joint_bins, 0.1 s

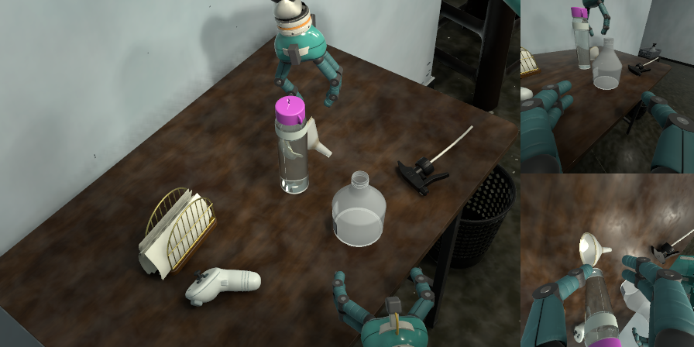R joints -34 128 36 74 -49 80 12, 452 -501 135, -18 12 -98, -94 26 20, 42, tips 0 -30 145, 12 29 146, -12 29 146. L joints 80 48 -80 116 -146 1 -64, 384 -129 83, 4 -98 -21, -100 -4 1, 100, tips 0 59 145, 12 -58 146, -12 -58 146. Torso joints 389. Camera 512 430 963, 4 -67 -74, -100 3 -8

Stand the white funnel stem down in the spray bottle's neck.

120 135 127 118 136 129 135 85 128 128 128 128 128 128 128 128 128 128 128 128 128 128 129 128 203 128 128 128 128 128 128 128 128 128 128
